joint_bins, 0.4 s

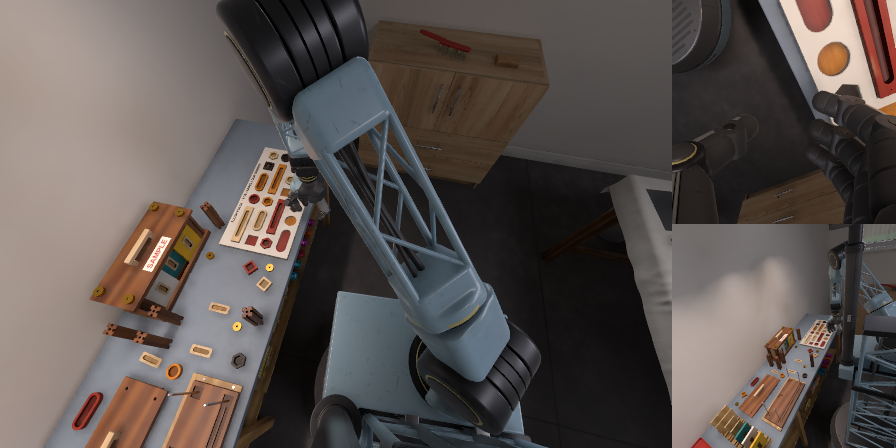R joints -54 44 -18 115 30 26 -42, 517 369 886, 0 0 -100, 58 82 0, 52, tips 0 -39 176, 30 36 179, 0 36 178, -30 37 178. Torso joints 590. Base. Camera 5 213 1723, 48 7 -87, 14 -99 0

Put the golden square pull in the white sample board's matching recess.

128 128 128 128 128 128 128 87 128 128 128 128 128 128 128 128 128 128 128 128 128 36 128 129
